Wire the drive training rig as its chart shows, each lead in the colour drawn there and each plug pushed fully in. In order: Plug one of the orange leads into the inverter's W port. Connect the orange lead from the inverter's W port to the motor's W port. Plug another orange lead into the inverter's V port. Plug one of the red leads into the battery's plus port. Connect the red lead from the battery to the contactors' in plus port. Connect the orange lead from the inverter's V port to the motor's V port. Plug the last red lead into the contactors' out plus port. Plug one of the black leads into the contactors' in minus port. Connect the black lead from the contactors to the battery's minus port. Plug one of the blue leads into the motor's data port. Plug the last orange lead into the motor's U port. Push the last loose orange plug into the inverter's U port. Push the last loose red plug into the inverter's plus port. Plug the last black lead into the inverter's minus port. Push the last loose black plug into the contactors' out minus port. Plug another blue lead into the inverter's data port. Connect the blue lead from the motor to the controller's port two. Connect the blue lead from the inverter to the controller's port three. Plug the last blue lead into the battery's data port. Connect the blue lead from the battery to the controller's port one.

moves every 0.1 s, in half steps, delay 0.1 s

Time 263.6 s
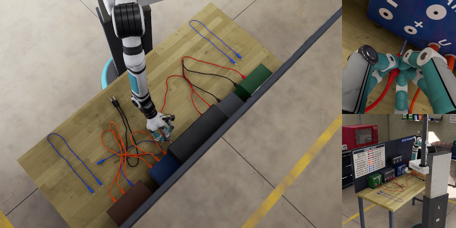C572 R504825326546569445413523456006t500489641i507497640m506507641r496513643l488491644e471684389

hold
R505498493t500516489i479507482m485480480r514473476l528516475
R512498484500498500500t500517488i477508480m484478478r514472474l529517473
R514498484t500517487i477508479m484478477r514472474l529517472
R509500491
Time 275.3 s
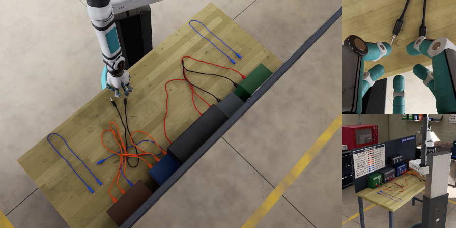C572 R447809384498600492410502543045t500469646i529490646m518524647r482525646l470491647e450646406

R497492496505464491500
R497494496503464491500
R497494494503464491500
R497494496505464491500
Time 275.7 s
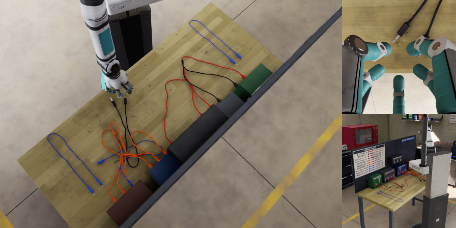C572 R447808383506600497402507517045t500469646i529490646m518524647r482525646l470491647e447646406

R498496498505464491500
R499496496503464491500
R497496496503466491500
R497496496502466489500
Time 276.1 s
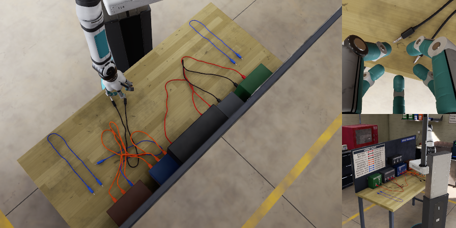C572 R447807382513599502401513489045t500469646i529490646m518524647r482525646l470491647e444646406

R497498496502464489500
R497498496501464492500
R497498496501464492500
R499498496500464490500
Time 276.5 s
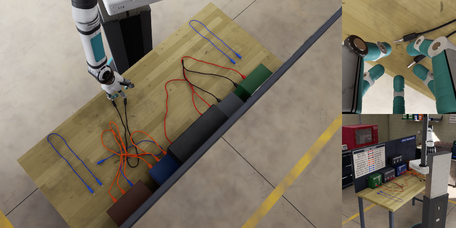C572 R447807381518598508409520463045t500469646i529490646m518524647r482525646l470491647e442648406

R499500496500464490500
R497500496500464490500
R499500496502466489500
R499500496500466490500
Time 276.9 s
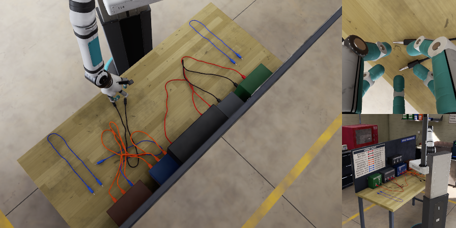C572 R447807380523596515425527440045t500469646i529490646m518524647r482525646l470491647e440650404

R500500498500464490500
R498500498500464490500
R497500494500464490500
R499502496500464490500
